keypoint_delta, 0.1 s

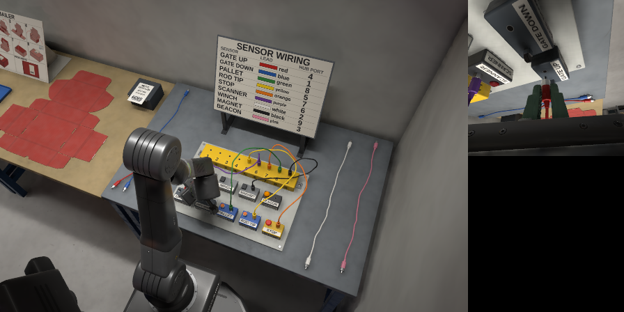R -248 1209 642, -43 80 41, -68 0 -73, 13. Base. Camera 2116, -5 84 54, 100 6 0

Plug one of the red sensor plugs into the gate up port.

R500509501492499490509499508
